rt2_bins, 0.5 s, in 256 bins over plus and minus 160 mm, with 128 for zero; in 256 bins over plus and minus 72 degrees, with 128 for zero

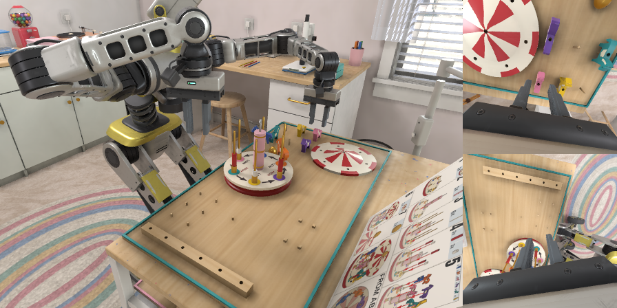R 385 -270 240, 0 0 -100, -93 -38 0, 26. L 478 267 83, 1 0 -100, -100 2 -1, 34. Base. Camera 793 -739 527, -49 72 -50, 83 56 0

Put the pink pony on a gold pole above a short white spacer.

0 128 128 128 128 128 128 194 129 129 101 128 129 126 175 128 128 128
